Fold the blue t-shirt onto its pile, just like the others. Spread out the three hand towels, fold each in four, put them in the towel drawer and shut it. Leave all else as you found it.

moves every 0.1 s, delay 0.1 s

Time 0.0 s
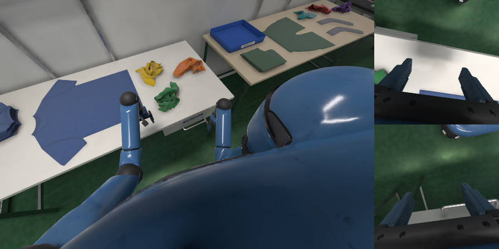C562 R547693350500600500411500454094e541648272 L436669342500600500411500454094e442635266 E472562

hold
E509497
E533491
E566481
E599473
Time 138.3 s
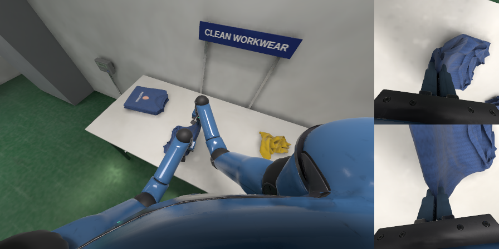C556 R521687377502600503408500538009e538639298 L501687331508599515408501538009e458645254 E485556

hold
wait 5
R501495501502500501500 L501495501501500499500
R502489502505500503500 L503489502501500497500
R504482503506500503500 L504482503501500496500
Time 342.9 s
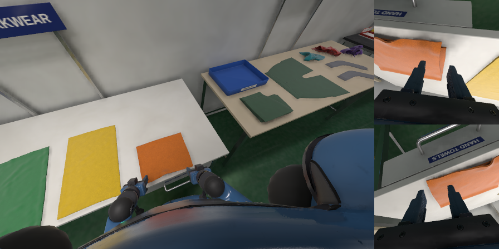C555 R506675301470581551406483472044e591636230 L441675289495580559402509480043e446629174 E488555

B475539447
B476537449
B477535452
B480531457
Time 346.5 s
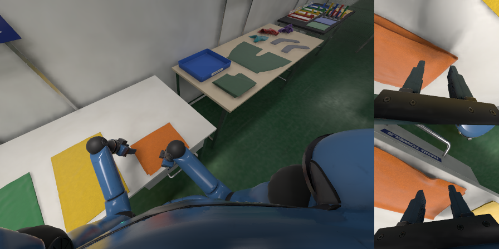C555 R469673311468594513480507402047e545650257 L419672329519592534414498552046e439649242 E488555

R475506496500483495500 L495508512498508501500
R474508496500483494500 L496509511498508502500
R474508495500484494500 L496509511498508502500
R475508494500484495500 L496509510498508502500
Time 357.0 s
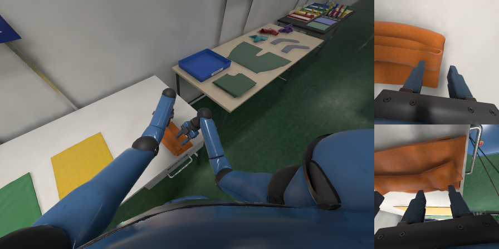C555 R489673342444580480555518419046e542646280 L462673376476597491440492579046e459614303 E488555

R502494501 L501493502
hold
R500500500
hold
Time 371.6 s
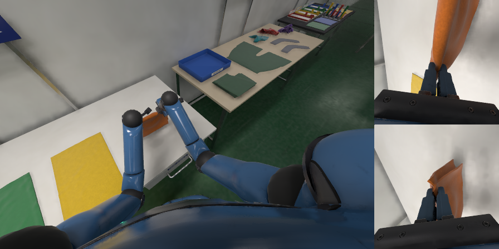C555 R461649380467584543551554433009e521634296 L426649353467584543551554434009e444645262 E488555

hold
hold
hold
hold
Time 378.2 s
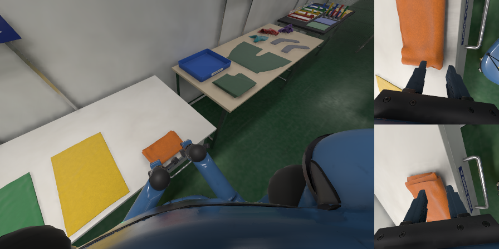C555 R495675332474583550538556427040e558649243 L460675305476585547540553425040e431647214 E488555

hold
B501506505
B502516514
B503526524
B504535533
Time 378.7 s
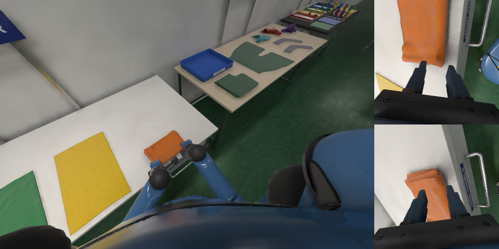C555 R494675332473583550538556427040e556649243 L459675305475585547539553425040e429647213 E488555

B506545540
B506551546
B506555551
B506558554
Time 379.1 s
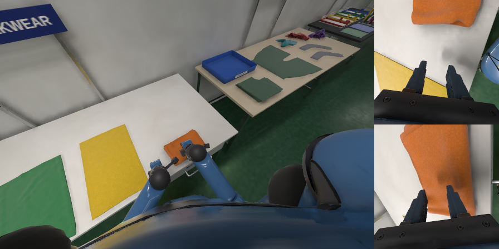C555 R495675332474583550538556427040e558649242 L460675305475585547540553425040e431647213 E488555

R500499499 B506560554
B505559554
B505555551
B505549546
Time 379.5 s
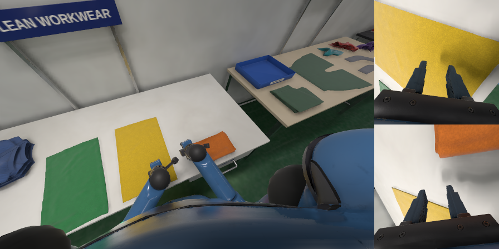C555 R495675332474583550538556427040e558649243 L460675305475585547540553425040e431647213 E488555

B505543540
B504535532
B503524523
B502514513
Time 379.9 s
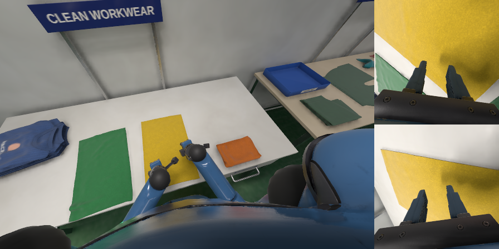C555 R495675332474583550539556427040e559649243 L460675305476585547540553425040e432647214 E488555

hold
hold
hold
hold
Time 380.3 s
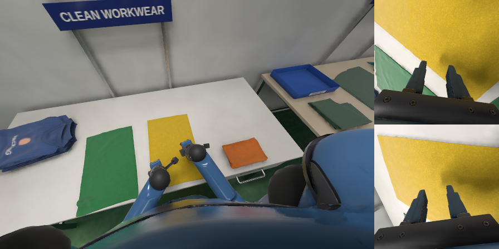C555 R495675332474583550539556427040e558649243 L460675305476585547540553425040e431647214 E488555

hold
hold
hold
hold
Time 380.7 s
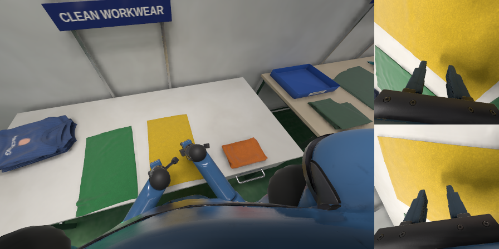C555 R495675332474583550538556427040e558649243 L460675305475585547540553425040e431647214 E488555

hold
R501500502498507502500 L500500503498507502500
R500500505496514504500 L499501506496514503500
R500501509495516504500 L497501510496516504500
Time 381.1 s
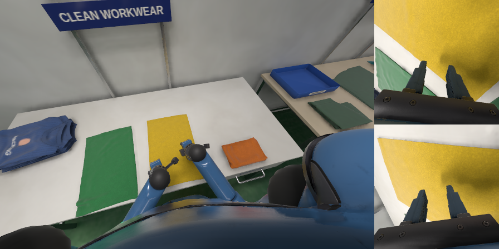C555 R495675333475583550534556424040e557649243 L459675305476585547536552423040e431647214 E488555

R500502512495516504500 L496501515496516504500
R500502516495516504500 L495502520495516504500
R500502520495515504503 L494502523495516504500
R500502523495515504500 L493502527495516504500
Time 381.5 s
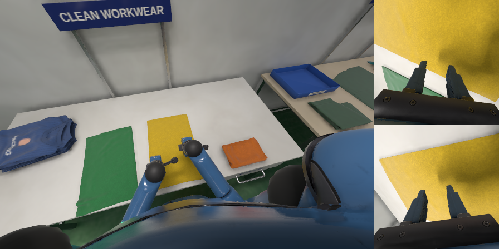C555 R495676337481585549514552416040e553650249 L459676311482587546515549414040e436648216 E488555

R500502525495516504500 L492502530496516504500
R499503527495516504500 L490503533496516504500
R499503529495516504500 L489503535496516504503
R499503530495516504500 L489502537496516505500
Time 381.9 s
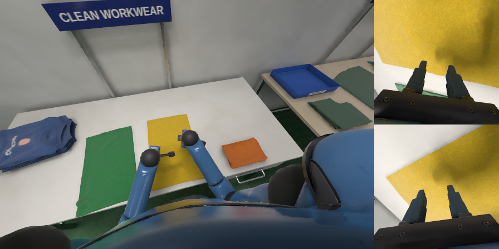C555 R495677349488588546487544411043e545650259 L454677325488590543487542410040e442650226 E488555

R499503532495516504500 L489503539496516505500
R499503533495516505500 L489503540495516504500
R499503533495516505500 L489503540495515504500
R499503533496515504500 L488503540496516504500
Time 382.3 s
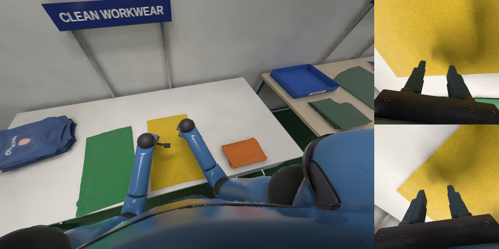C555 R494679363492591541462535415043e538647273 L450679342493592539463534414043e445649244 E488555

R499503533496515504500 L488503540496516504500
R498503532495516504500 L488502539496516504500
R498503531495516504500 L488502539496516504500
R498502530495516504500 L489503537496516504500
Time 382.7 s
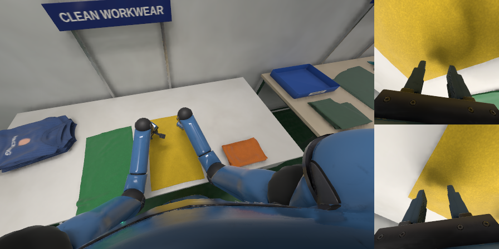C555 R494680378496593536440526424043e532642287 L444680360496594534441525424043e444644263 E488555

R499502529495516504503 L489503535496516504500
R499502527496515504500 L490502533496516504500
R499502525496515504500 L491502530496515504500
R499501522496516505500 L492502527496515505500
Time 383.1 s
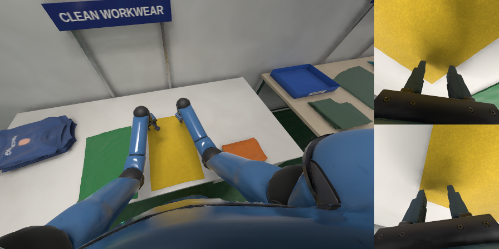C555 R493682391498596529422517440043e528633301 L440682376498596528422516439043e443636280 E488555

R499501519495516505500 L492501524496516505503
R499501516495516504500 L493500519496516504500
R499501513495516504500 L495500515496516504500
R499501508496515504500 L497500510495516504500
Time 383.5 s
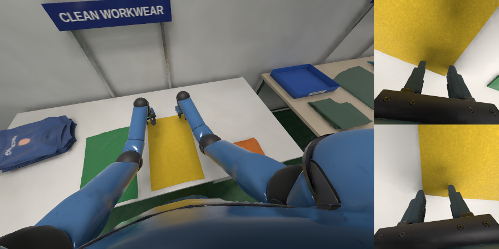C555 R493683400498597522409507460046e525624313 L436683387497597522409507459043e441625294 E488555

R499499504496514504500 L498500506496515504500
R500499501497509503500 L499499503498509502500
hold
hold
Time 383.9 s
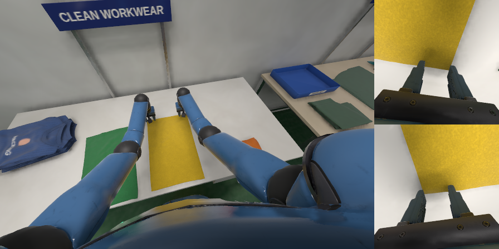C555 R493683402496598517402500479046e524618318 L435683390496598517402500479046e441618301 E488555

hold
R500500500 L500500499
hold
hold
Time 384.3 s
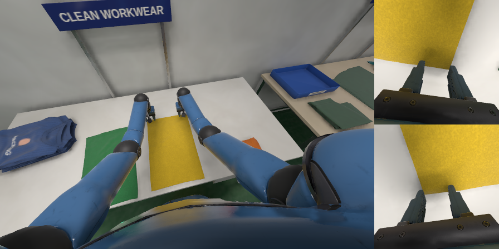C555 R493683402496599517402500479046e524618318 L435683390496598517402500479046e441618301 E488555

hold
R500502501 L500503500
R500506502 L499506501
R500509503 L499509503
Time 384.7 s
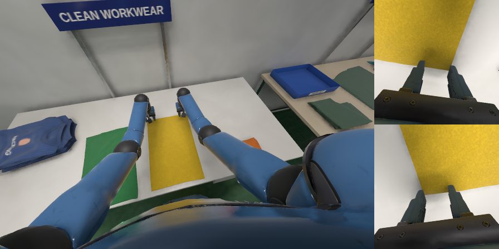C555 R493684402496599517402500479046e524618318 L435684390496598517402500479046e441618301 E488555

R500511503 L499511503
R500510503 L500509502
R500507502500500500495 L500507501500500500494
R499503501 L501503500
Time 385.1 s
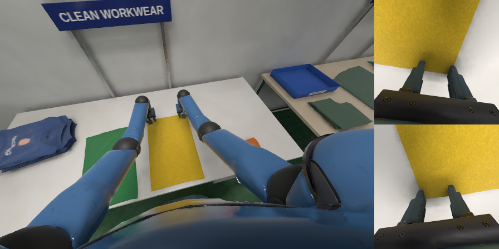C555 R493688404496599517402500479046e523615321 L435688391496598517402500479046e440616303 E488555

R499502499500500500490 L502502500500500500490
R498502499 L502502501500500500490
R498502500500500500494 L502502501500500500490
R498502500 L502502501500500500493
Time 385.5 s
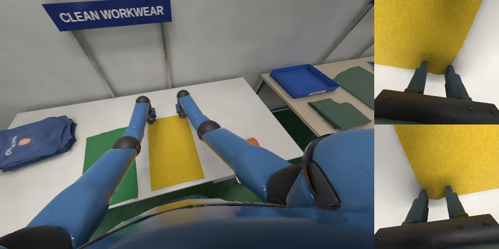C555 R492689404496598517402500479031e523614322 L435689392496598517402500479037e441615304 E488555

R498502500500500500494 L502502500500500500490
R498502499 L502502500500500500490
R498502499500500500494 L501502500500500500492
L502502500
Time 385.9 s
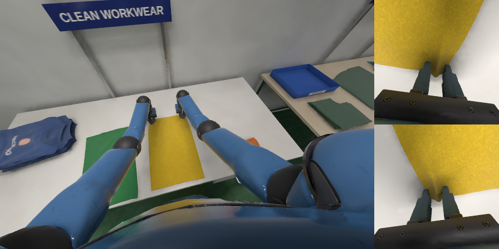C555 R491689404496598517402499479020e522613322 L436689392497598517402500479020e441615304 E488555

R499502500500500499494 L501502500499500501494
R498502499 L502502500
R498502499500500500493 L502502500500500500493
R498502499500500500493 L502502500500500500493
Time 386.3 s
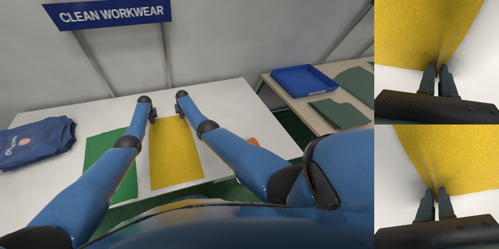C555 R490689404496598517402500479008e522613322 L437689393496598517402500479007e442614305 E488555

R499502500 L501502500
R498502500 L501502500
R497502499 L502502500
R498502499500500500490
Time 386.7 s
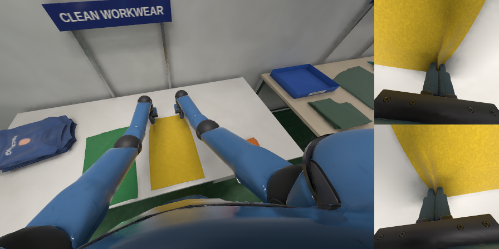C555 R490689404496598517402500479006e521613322 L438689393496598517402500479005e442614305 E488555

hold
hold
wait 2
R500498497500500501500 L501498497501500499500
R501493493501500503500 L502493493502500498500
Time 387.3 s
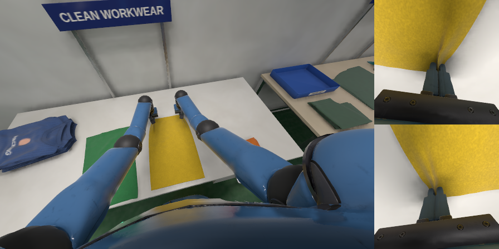C555 R489688404496598517402500479005e521613322 L438688393496598517402500479005e442614305 E488555

R502486488502500503500 L503486488503500498500
R504479483502500503500 L504479484503500498500
R504477480502500503500 L504477480503500498500
R505478479502500503500 L504477479503500498500
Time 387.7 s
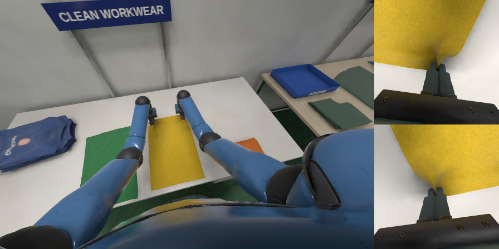C555 R491681398492598520402496478004e525623313 L439681387499598521402504479005e442624295 E488555

R504479479502500502500 L505479479503500499500
R505479479503500502500 L505479479504500500500
R505478476504500502500 L506478477505501500500
R506477473504500502500 L506477474505501500500
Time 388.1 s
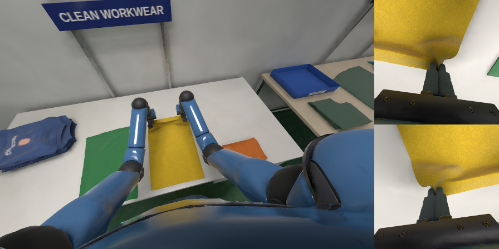C555 R492673390489596524403494478004e529632303 L441673379500596526402506479005e443633285 E488555

R506478472504500503500 L507478472505500500500
R506479471505500503500 L507479471505500500500
R506481471505500502500 L506481471505500500500
R507484472504500502500 L506484471505500500500
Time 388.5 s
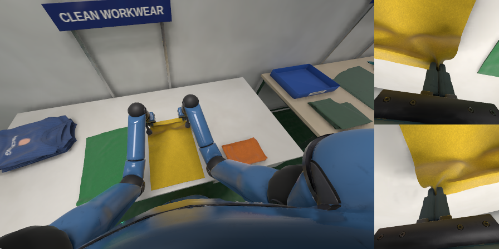C555 R495662376485593532403492477004e533640292 L444662365500594535402508480005e444640273 E488555

R507486471505500503500 L507486471506500499500
R506487470507500504500 L507487471507500499500
R506488470507500504500 L507488470508500500500
R507489470507500504500 L507489470509500500500
